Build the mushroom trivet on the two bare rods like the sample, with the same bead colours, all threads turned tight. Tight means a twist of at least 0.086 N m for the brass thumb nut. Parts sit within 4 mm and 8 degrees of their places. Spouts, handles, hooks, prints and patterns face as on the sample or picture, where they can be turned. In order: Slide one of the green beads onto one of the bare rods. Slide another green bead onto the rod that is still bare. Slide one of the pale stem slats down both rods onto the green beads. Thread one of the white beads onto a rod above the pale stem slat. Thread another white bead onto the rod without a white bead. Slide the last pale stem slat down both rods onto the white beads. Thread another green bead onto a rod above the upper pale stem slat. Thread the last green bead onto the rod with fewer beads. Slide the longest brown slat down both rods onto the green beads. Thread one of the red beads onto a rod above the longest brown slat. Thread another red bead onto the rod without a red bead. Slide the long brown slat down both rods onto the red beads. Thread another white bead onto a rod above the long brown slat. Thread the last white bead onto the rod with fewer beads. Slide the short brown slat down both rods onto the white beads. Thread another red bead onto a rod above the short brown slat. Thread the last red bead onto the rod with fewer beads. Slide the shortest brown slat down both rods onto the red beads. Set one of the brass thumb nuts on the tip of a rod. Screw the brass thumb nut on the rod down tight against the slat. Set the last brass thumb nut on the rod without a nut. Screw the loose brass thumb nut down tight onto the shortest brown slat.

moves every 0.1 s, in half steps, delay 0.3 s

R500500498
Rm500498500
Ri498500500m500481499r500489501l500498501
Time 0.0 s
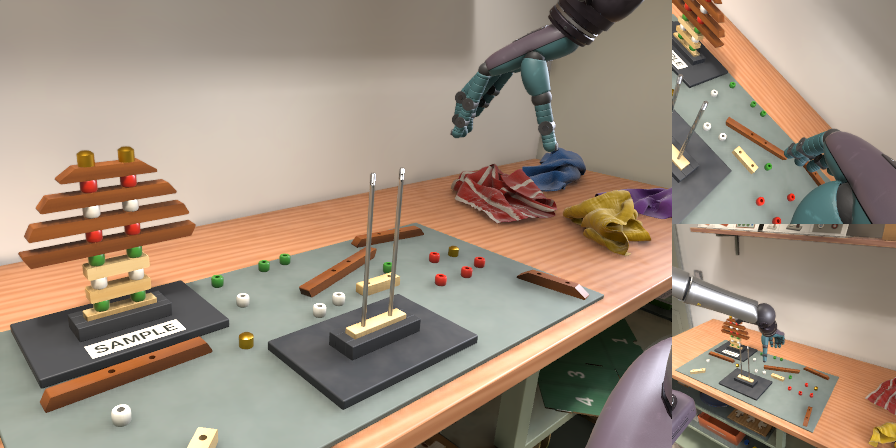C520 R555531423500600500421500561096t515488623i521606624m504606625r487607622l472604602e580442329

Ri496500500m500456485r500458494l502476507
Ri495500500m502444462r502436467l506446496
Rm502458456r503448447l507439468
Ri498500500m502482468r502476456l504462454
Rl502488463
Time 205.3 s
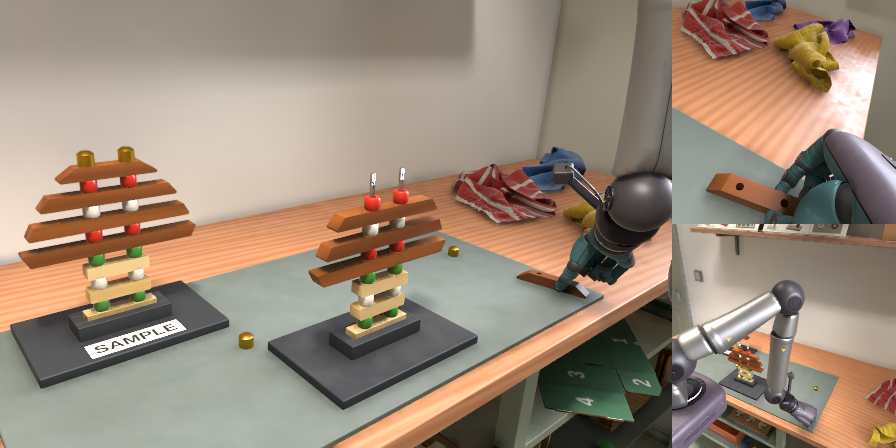C520 R597593451469591528567500574005t515531624i516560625m507544570r490541561l479540556e597460420

R429394489500454500500
R415394486500450500500m500500497r500501498l500501498
R407398485500450500500
R401404483500450500500
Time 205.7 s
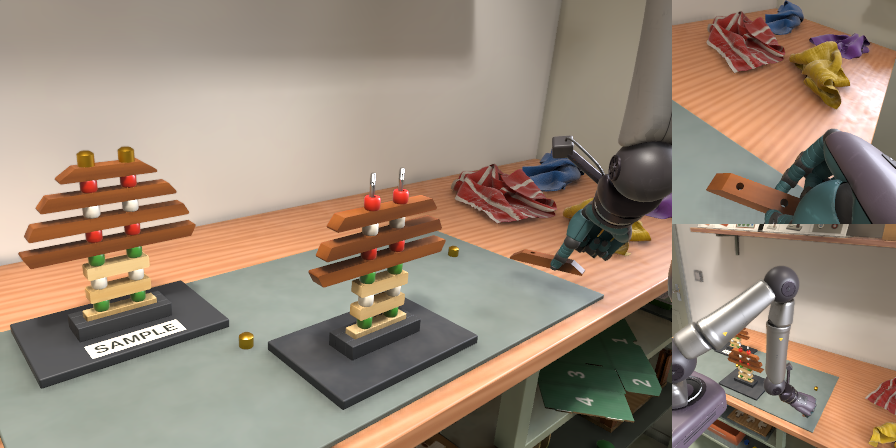C520 R592582450466591524557500582005t515531624i516560625m507544567r490541559l479540554e597449414

R398406479500450502500m500501499r500501499l500501499
R397408476500450502500
R398410471500450502500
R399412465500450500500
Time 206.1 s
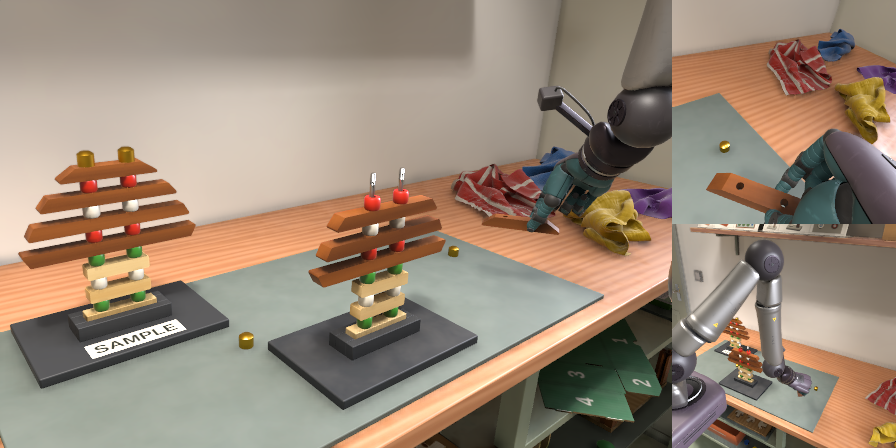C520 R578566448461591514534500594005t515531624i516560625m507544564r490542557l478541552e596433402

R400414459500450500500
R402416449500448500500
R403418441502450500500
R409422430502450502500
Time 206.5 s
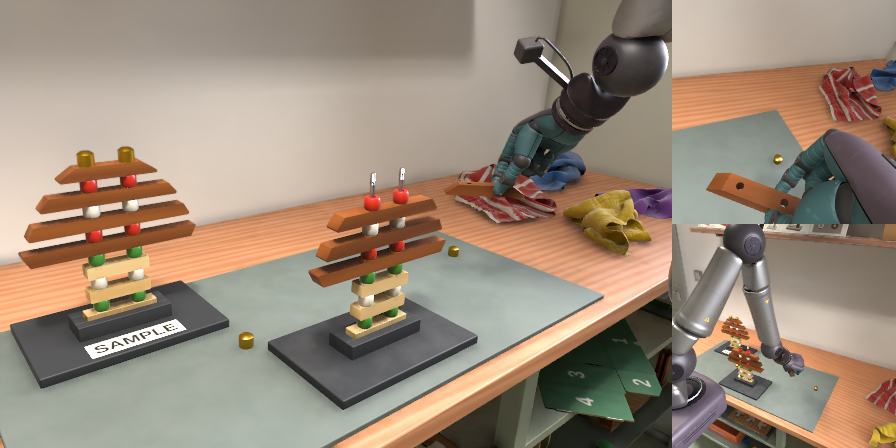C520 R561551444458591503507500600006t515531624i516560625m507545563r490543556l478542551e598423389

R411432420500450502500
R413442410500450502500
R412458404500450500500
R411476400500450500500
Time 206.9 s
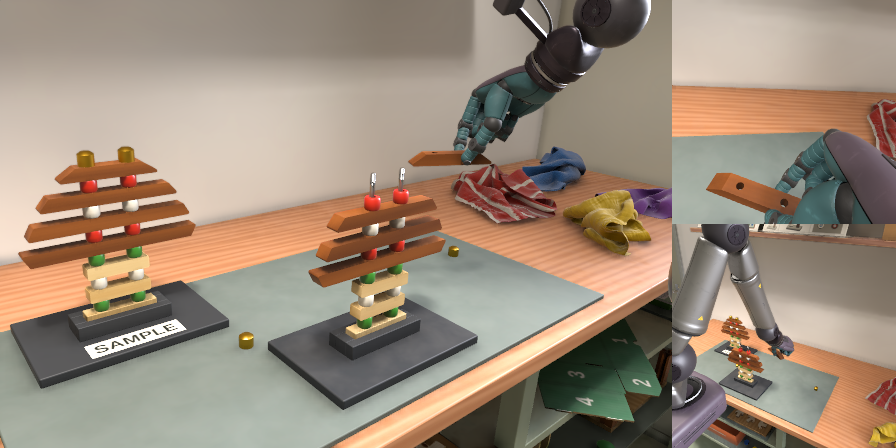C520 R545539435459591491479500598006t515531624i516560625m507545563r490543556l478542551e603417379

R418496405500452502500
R432514418500460502500
R452518440500470502500
R472514464
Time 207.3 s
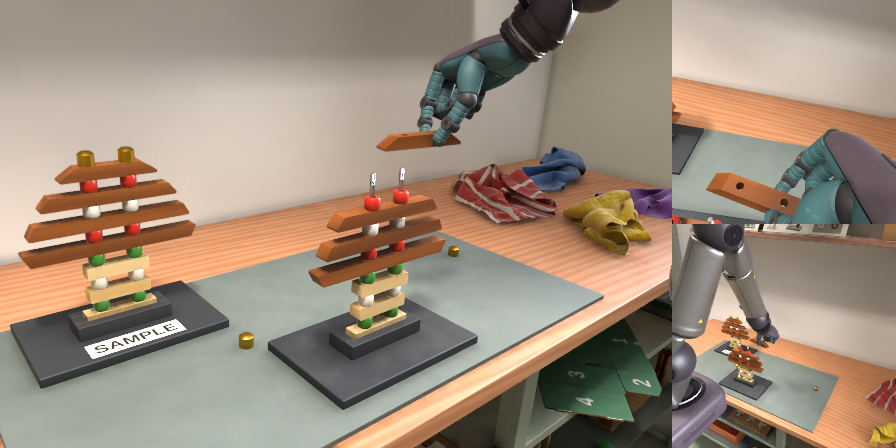C520 R532531420463591481454500589006t515531624i516560625m507545563r490543556l478542551e611416375

hold
hold
hold
hold
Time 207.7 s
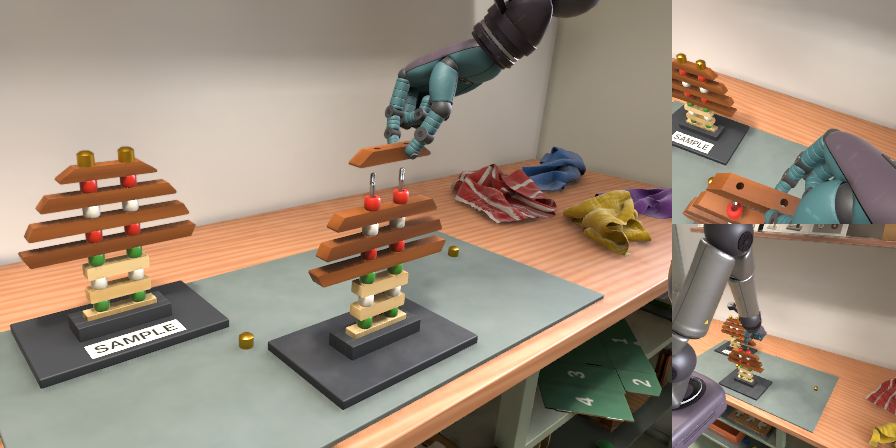C520 R522533409467591474438500578006t515531624i516560625m507545563r490543556l478542551e609418381

R502502498
R502506498498500502500
R502512498497502504500
R504514499497502504500
R504514499
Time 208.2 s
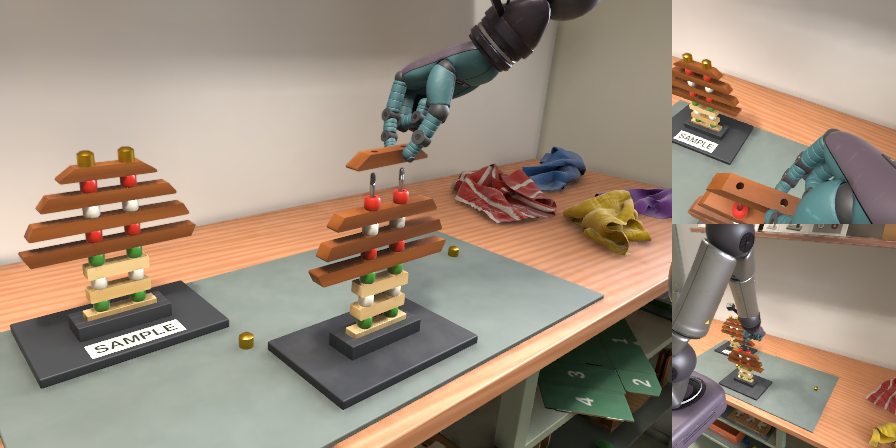C520 R522534408467591474437500578006t515531624i516560625m507545563r490543556l478542551e609419381

R502514498
R502512498
R502510498
R502506500
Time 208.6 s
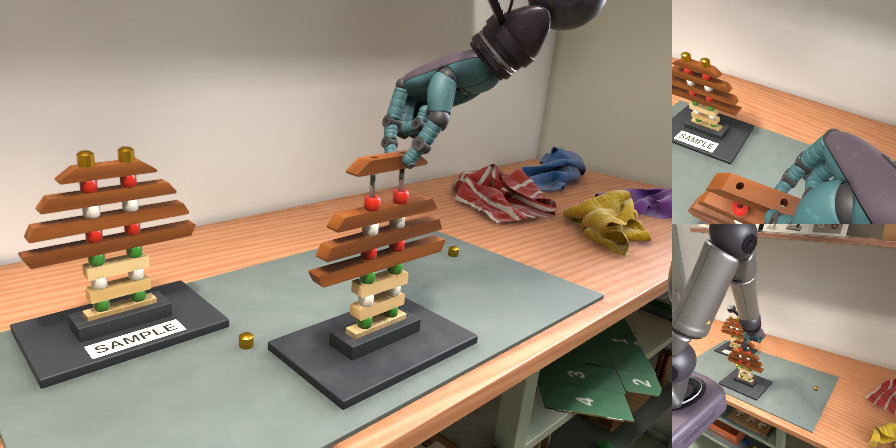C520 R522536408465590473438500578006t515531624i516560625m507545563r490543556l478542551e608420383

hold
hold
hold
hold
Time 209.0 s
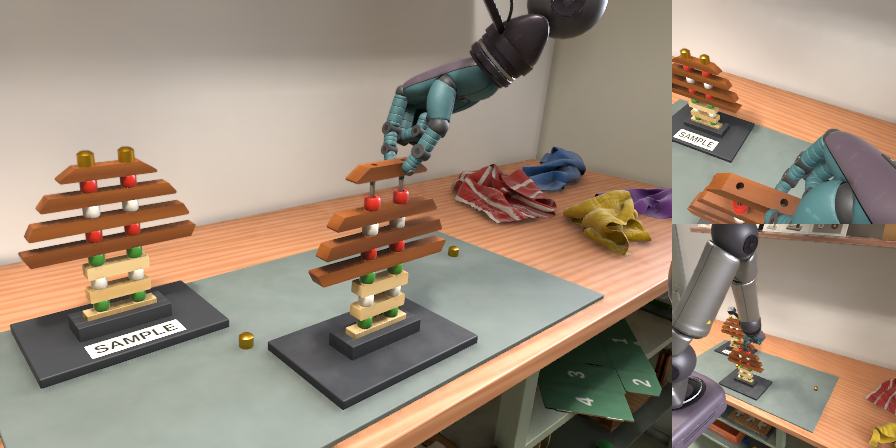C520 R522538408465590473438500578006t515531624i516560625m507545563r490543556l478542551e606420384

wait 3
Rt503515495
hold
hold
R502514498
R502526498
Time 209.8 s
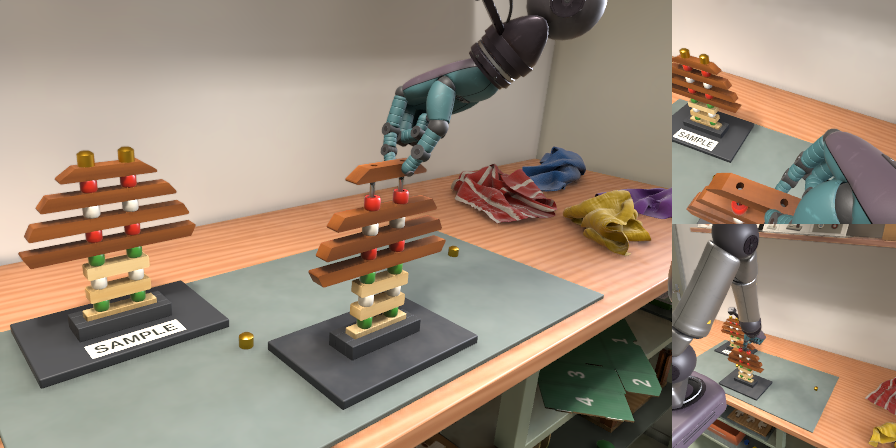C520 R522538409465590473438500578006t515531624i516560625m507545563r490543556l478542551e606420384

R503530496
R502524498
R502514498
hold
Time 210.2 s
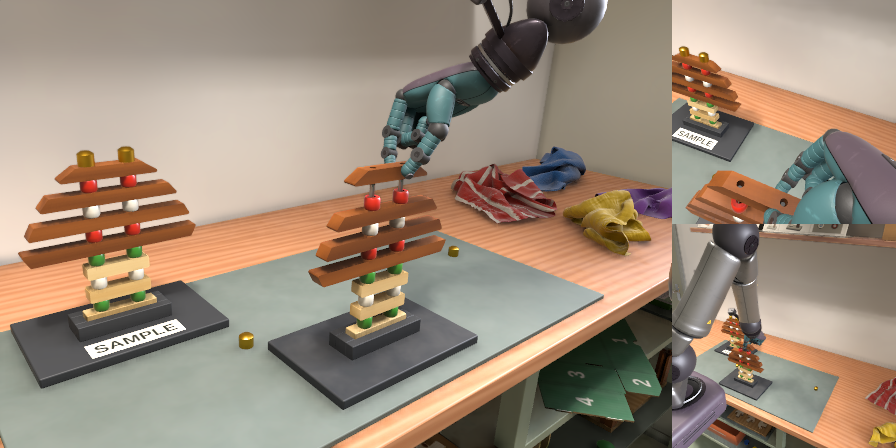C520 R522539409465590473438500578006t516532624i516560625m507545563r490543556l478542551e604421385

hold
hold
R502498498t501511497i502489497
R504498499t500504499i500496499
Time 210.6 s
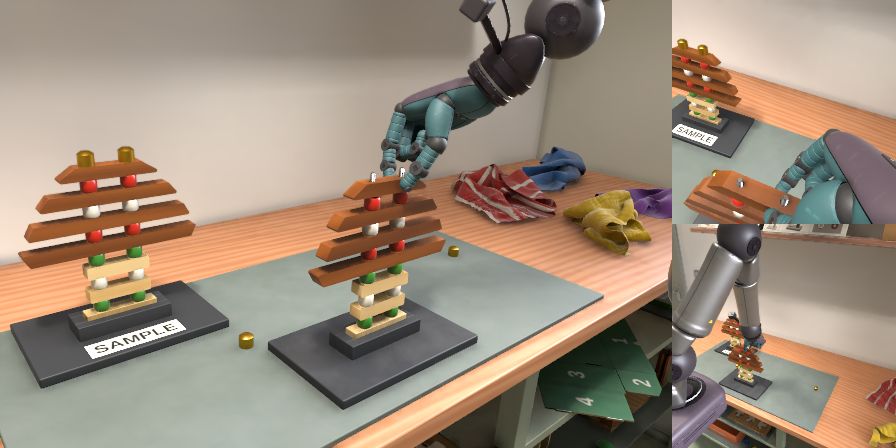C520 R522543409465590473438500578006t516532624i516560625m507545563r490543556l478542551e601422387

R504496499t500499500i500501500
R506496501t500497500i500503500
R506492501t500495500i500505500
R511490506t500494500i500507500m500500502r500498503l501498502
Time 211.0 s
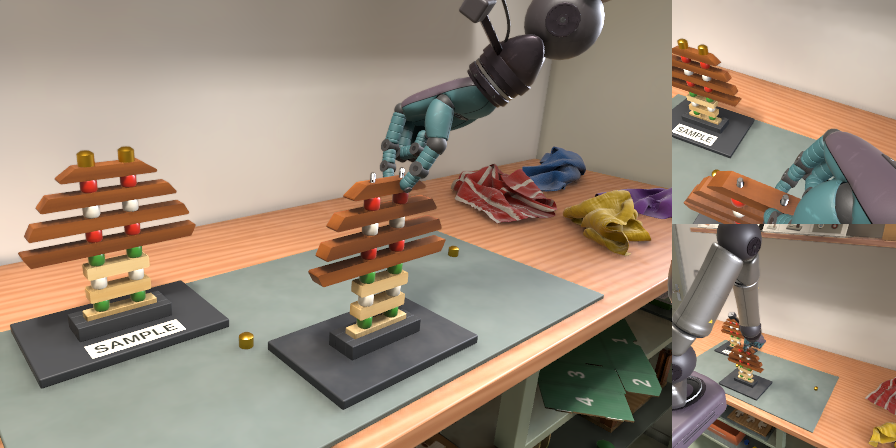C520 R522543409465590473438500578006t516531624i515561626m507545563r490543556l478542551e601422387

R520482512t499496500m500499507r500498506l500499503
R534476525500502500500m499499509r500499504l501498506
R553470544503508496500r500500503l500499504
R571472564505518493500m500500502r500500502
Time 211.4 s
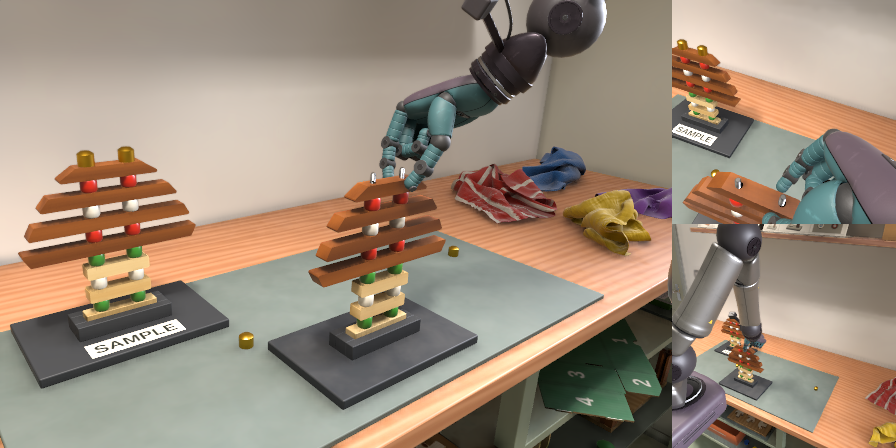C520 R523542409465590473438500578014t516527624i515566626m507545563r490542557l478541551e603422387

R584484583508528487500i500499500m500500502l500500502
R590502596510536481500m500500502r500500502
R586520606510540479500r500500502l501500502
R576534614510540478500r500500502
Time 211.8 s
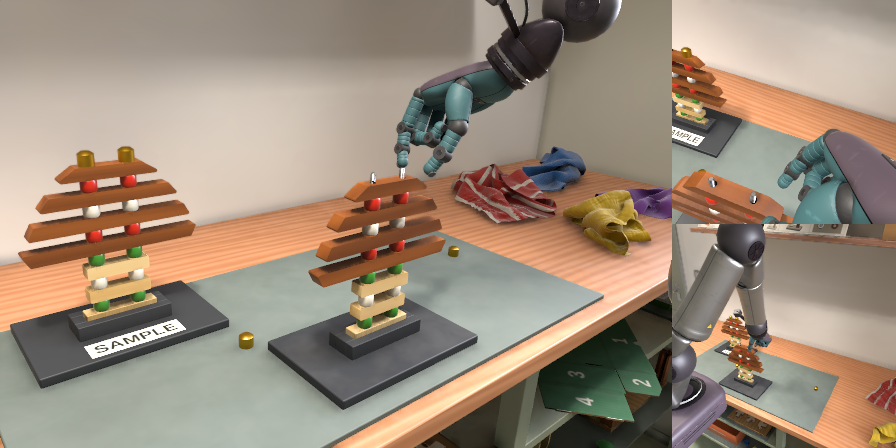C520 R530538415466591475441500581017t515525624i515570626m506543572r490541562l478539557e613422385

R565546618510540478500m500500501r500500502
R554556624511542476500l500500501
R542564624511542476500r500499501
R530572624509542473500
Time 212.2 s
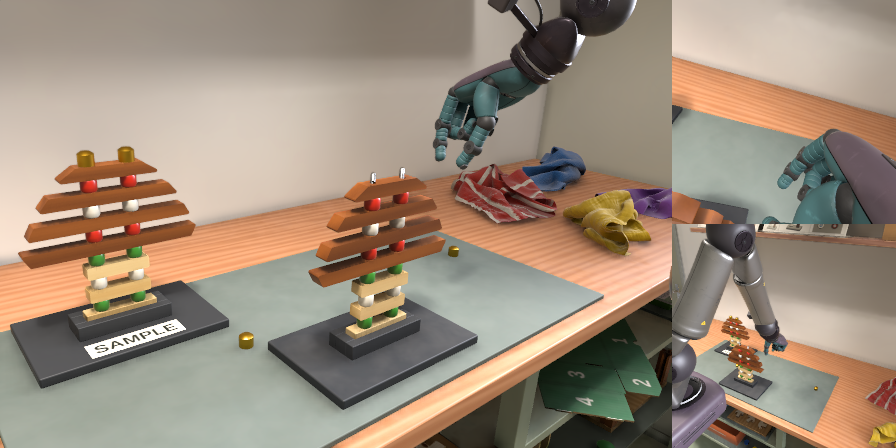C520 R543540431471595485458501591017t515524624i516569626m506543574r490541564l479539559e608419381

R524578621507542473500
R521586618507542473500
R524594612505540472500
R525600604505538474500
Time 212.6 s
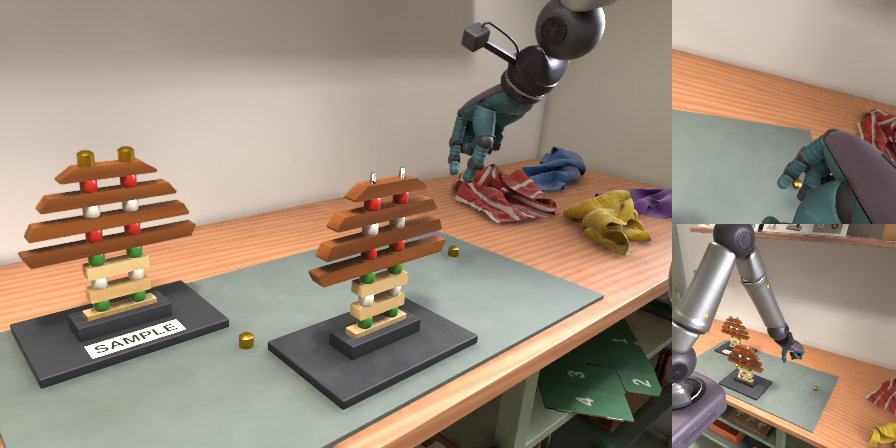C520 R551550451481598494480502598016t515524624i516569626m506543574r490540566l478539560e586423388

R529608597502528480500
R532610587502518488500
R533602573501510494500
R530586555
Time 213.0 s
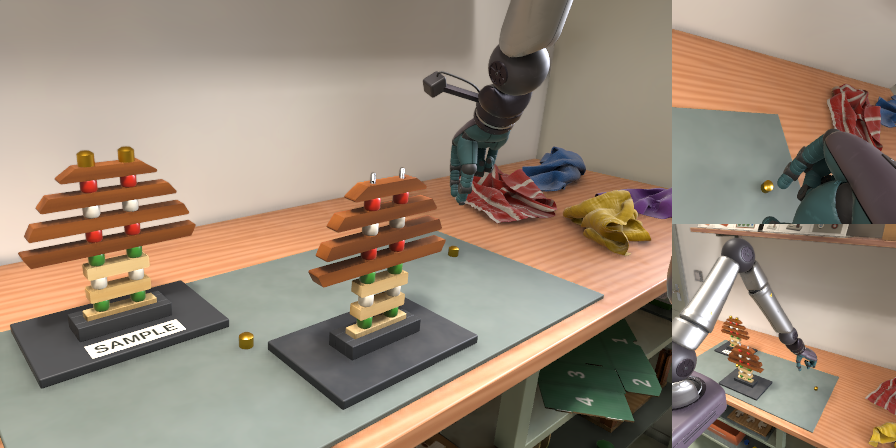C520 R555565469494600499502501600016t515524624i516569626m506543574r490540566l478539560e561439395

R520556532
R511530516
hold
hold
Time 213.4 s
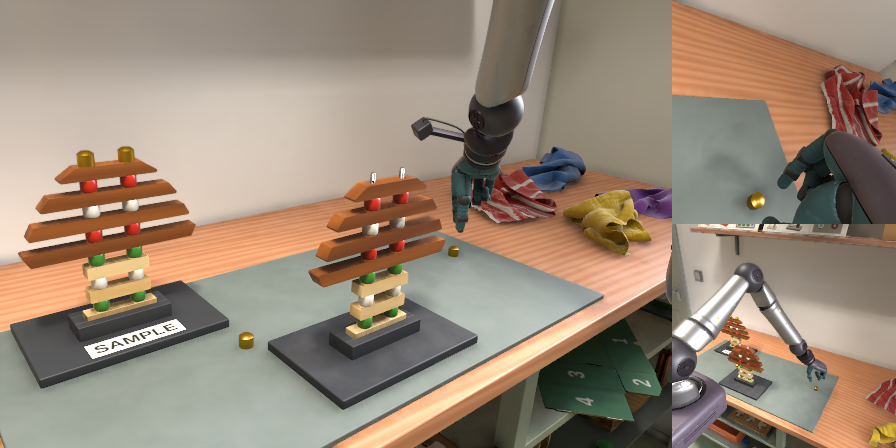C520 R560581482499600499510501599016t515524624i516569626m506543574r490540566l478539560e555457405

hold
hold
R498512498
R494526499502500498500
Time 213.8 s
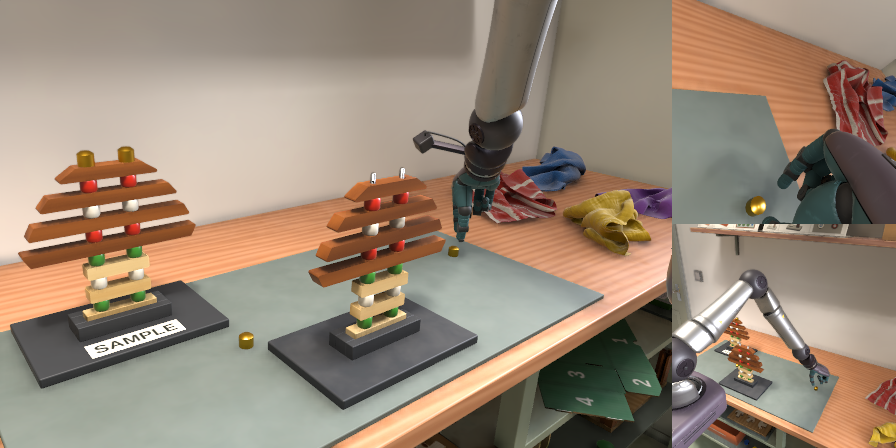C520 R561585484499600500510500599016t515524624i516569626m506543574r490540566l478539560e555461407

R494538499
R494540499
R496534499
R500526500
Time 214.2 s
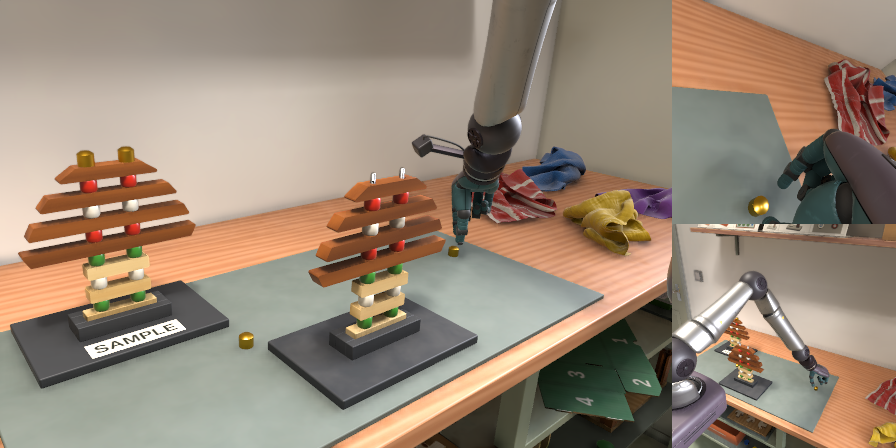C520 R561587485500600500510500599016t515524624i516569626m506543574r490540566l478539560e554462407

R500516500
hold
hold
hold
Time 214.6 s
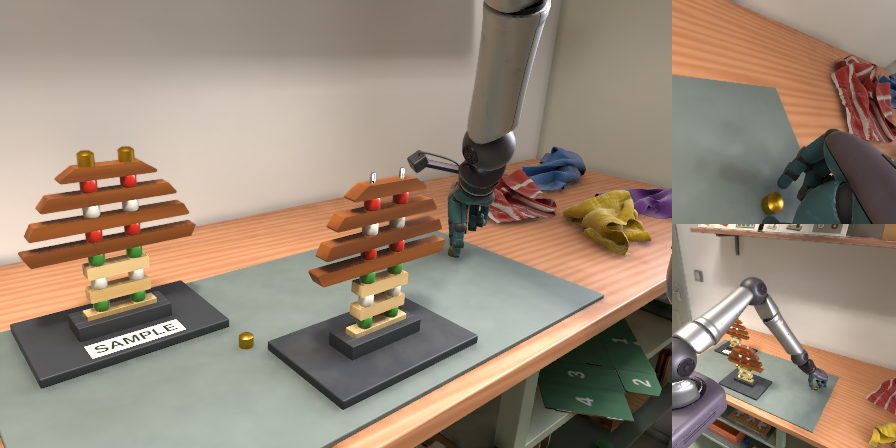C520 R560593485500600500510500599016t515524624i516569626m506543574r490540566l478539560e552468408

hold
Rt500504500i500494500
hold
Rt500504500i500494499
Rt500504500i500494499
Ri500495500
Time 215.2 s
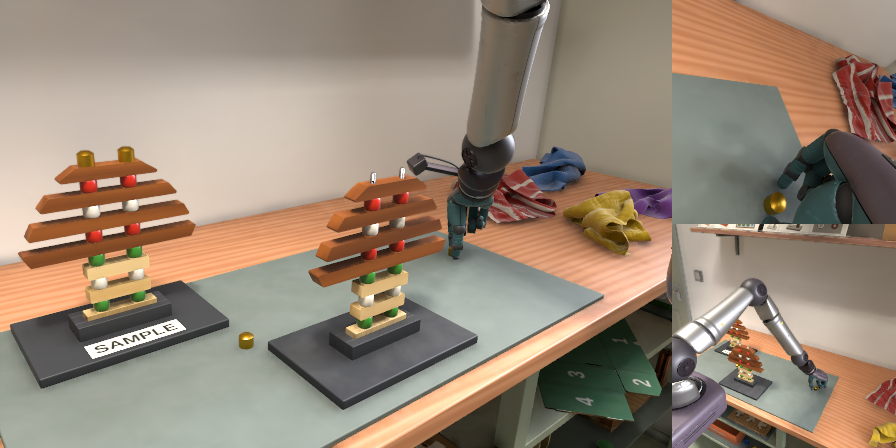C520 R560594485500600501510499599015t515525624i516568626m506543574r490540566l478539560e551469408

Rt500503500
Ri500499499
Rt500507498i501495497m500500498r500500498l500500498
Rt501511497i502491496m500500497r500500497l501500497
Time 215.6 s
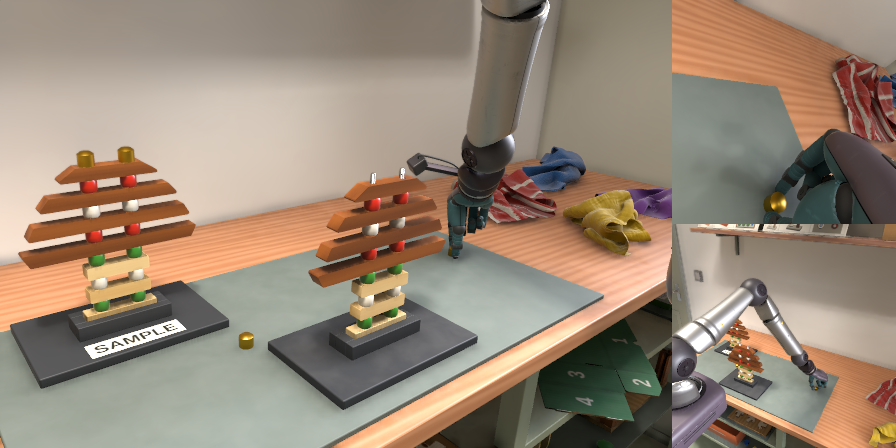C520 R560594485500600501510499599008t515529624i515561625m506543574r490540566l478539560e551469408

hold
R501492496i501490497m500500497r500500497l501501497
R501482492498500500500m500500497r500500497
R497462483m500500497l500500498
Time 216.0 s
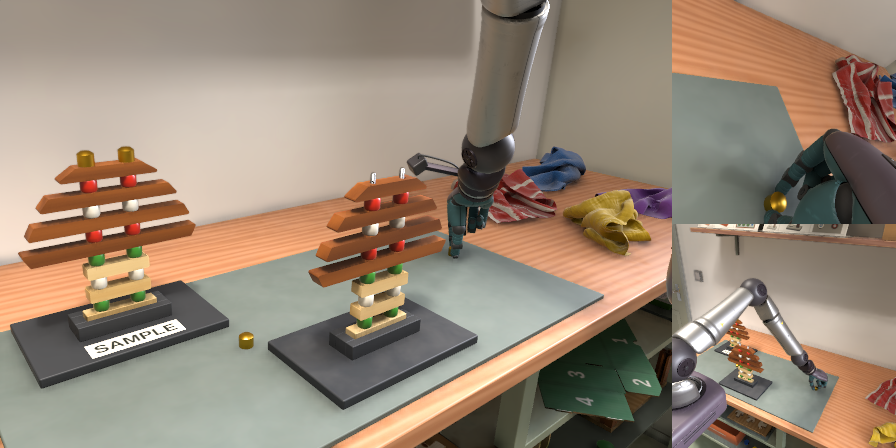C520 R560594485500600501510499599006t516531624i516560625m506543573r490540564l479539558e551469408

R493442470498498500500t500508498i501492498m500500497r500500497l500500498
R485426452500494500500t500504499i501496499m500500497l500500498
R474410434500488500500t500503499i501497499m500500497r500501498l500501498
R464404420500482500500m500501498l500501499
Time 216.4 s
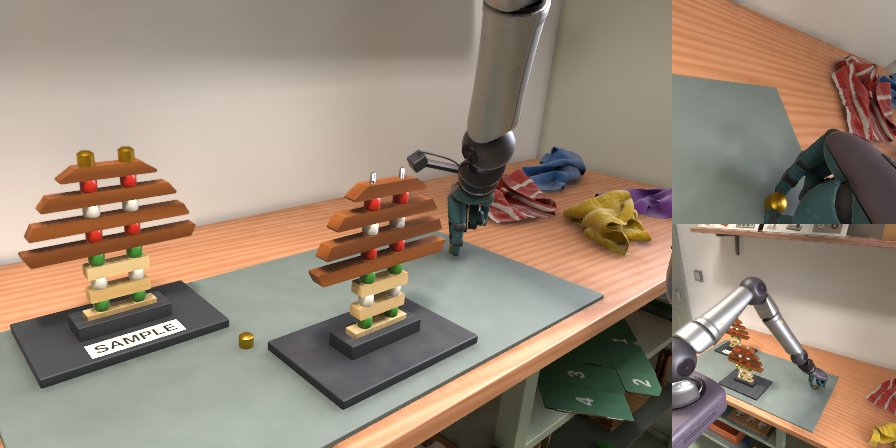C520 R560592484500600500510500599006t516531624i516560625m506544569r490540561l479540555e551467407

R456404410500480500500r499502500
R451408403500478500500t500505499i500495499l500500501
R449412401500478500500t500506499i500494499
R448414399498478502500t500507498i501493498m500500499r500501499l500500499
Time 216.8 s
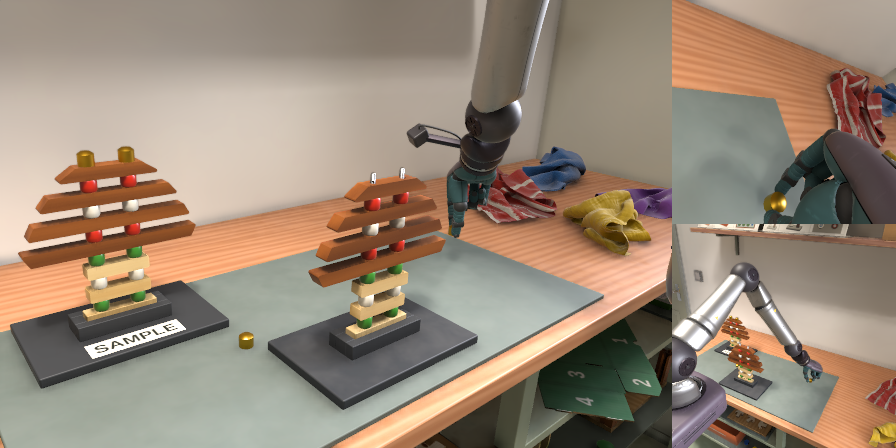C520 R556579475500600500505500600007t516530624i516560625m507544566r490541558l479541553e551453400

R448416399498478502500t500508498i501492497m500500498r500501498l500501498
R448416399498478500500t500509498i501490497
R448416399500478500500t500510497r500501498
R448416399500478500500i502490497m500500499
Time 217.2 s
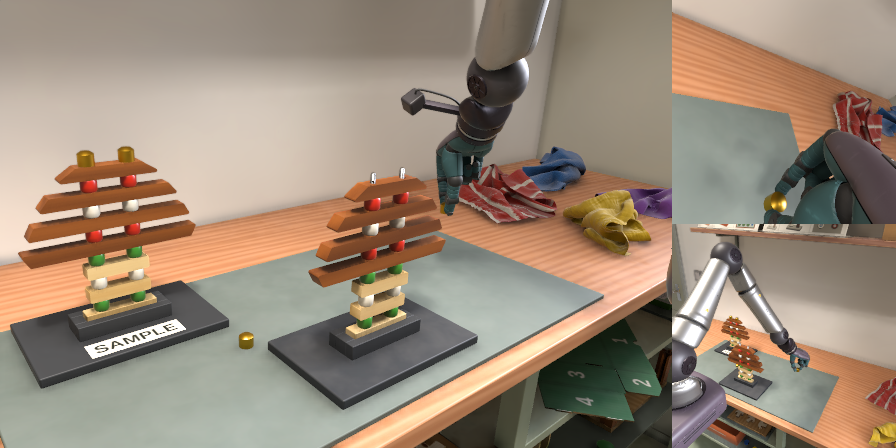C520 R548565460500600501493499600007t516531624i516560625m507545565r490542559l478541553e551438386

R450414399498478500500t501511497
R451414401498478500500
R452414399498478500500
R452422395500478500500
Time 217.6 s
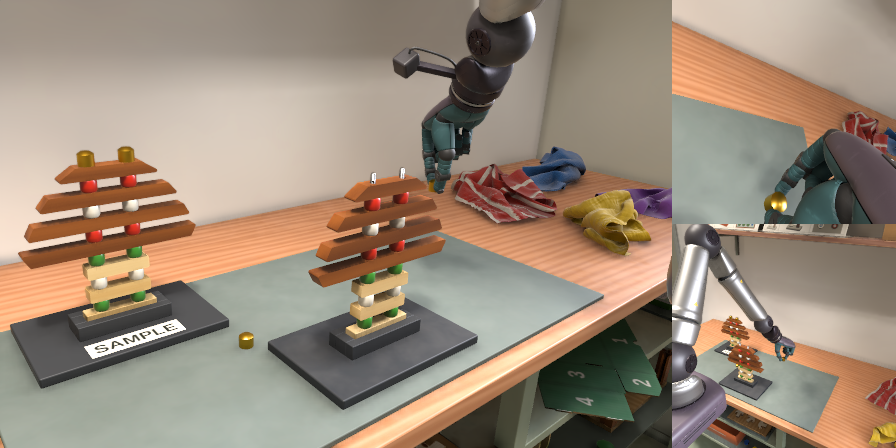C520 R540551444500600500482500598006t515531624i516560625m507545563r490543556l478542551e554426369

R452436387500478502500
R456456388500480502500
R464478402498482502500
R475494426498488500500
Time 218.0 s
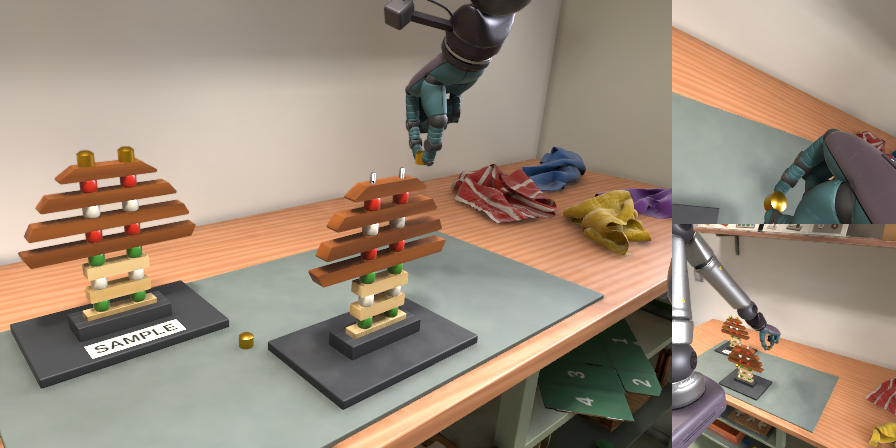C520 R531538428500600500470500595006t515532624i516560625m507545563r490543556l478542551e561417351

R488500457
R495500481
R499500494500498500500
R502498498
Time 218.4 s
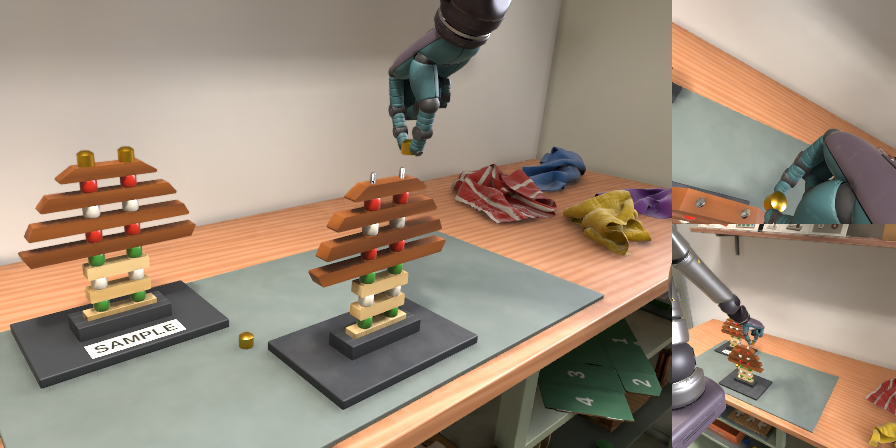C520 R525533412500600500460500592006t516532624i516560625m507545563r490543556l478542551e566415337

hold
hold
hold
R500502498
R498504498
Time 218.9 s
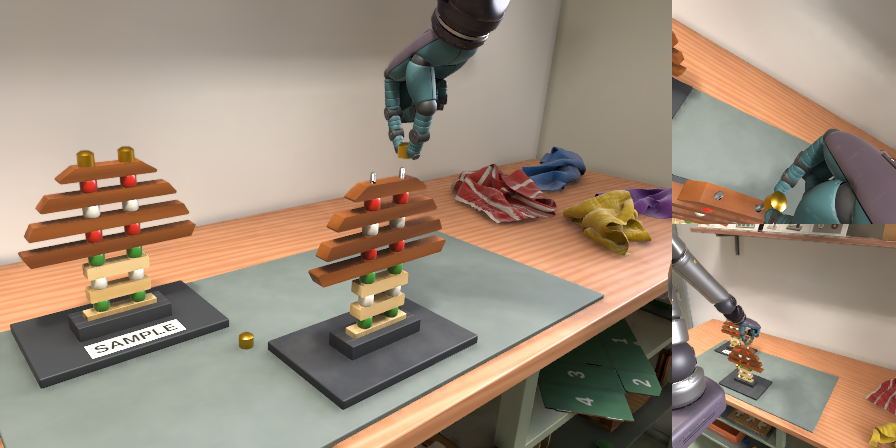C520 R524533410500600500459500591006t516532624i516560625m507545563r490543556l478542551e566415335

R496508497
R498512498
R502512498
R504512499
R504512501
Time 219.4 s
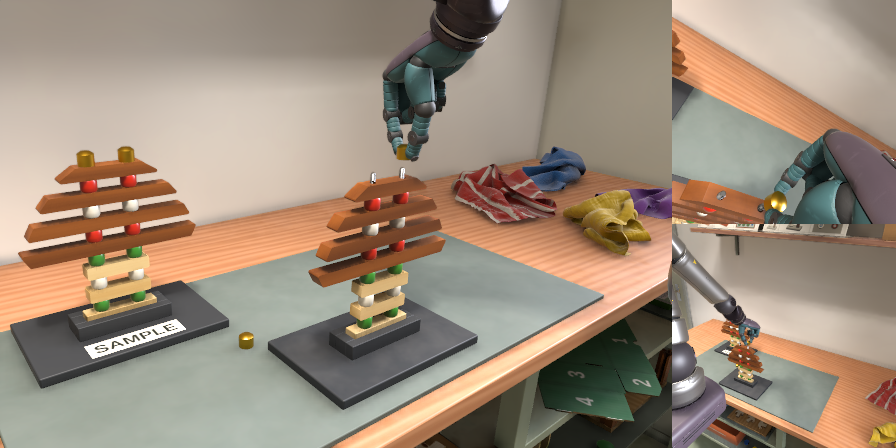C520 R523533410500600500459500591006t516532624i516560625m507545563r490543556l478542551e565415335

R502512500
R502512500
R502512500
R504510499
